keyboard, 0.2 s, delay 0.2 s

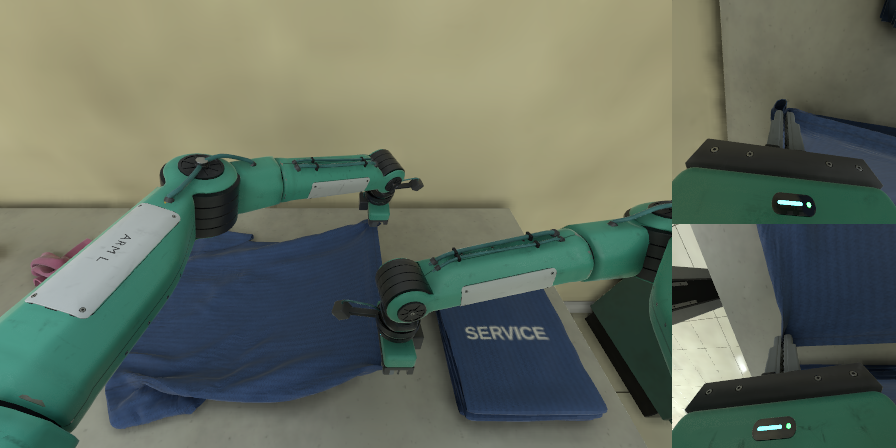R 94 587 198, -1 98 -18, -1 18 98, 2. L 99 588 577, 0 97 23, 0 23 -97, 4. Base. Head 0 46. Camera 1531, 0 72 69, 100 1 0

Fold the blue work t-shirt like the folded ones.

R> a4 r1 x1 L> a4 x1 B 0 1 0.0
